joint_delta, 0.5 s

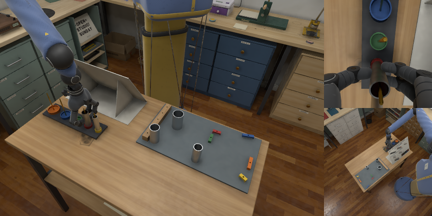R joints 88 78 -121 108 -61 -8 -18, 519 -594 63, -5 2 -100, -72 69 5, 19, tips 0 -23 159, 15 15 160, -15 22 160. Torso joints 923. Base. Camera 1317 -474 853, -68 22 -70, 28 96 3

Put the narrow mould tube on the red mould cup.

R497504500499509501494485t500502499i500498499m500497498 B500500500
